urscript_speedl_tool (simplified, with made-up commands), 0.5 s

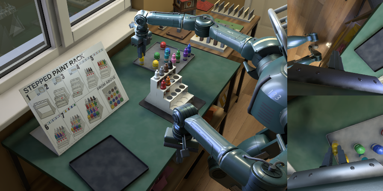R -14 941 1392, -1 100 -1, 64 1 77, 16. L 121 883 677, 0 100 0, -97 0 25, 0. Base. Camera 1766, 0 66 75, 100 0 0

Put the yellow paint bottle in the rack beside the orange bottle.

right: speedl(in_tool([-0.085, -0.039, -0.144, 0.00, 0.00, 0.00]), a=5)
right: rq_move(255)
left: speedl(in_tool([0.000, 0.000, 0.000, 0.00, 0.00, 0.00]), a=5)
left: rq_move(255)
set_base([0.000, 0.000, 0.000])
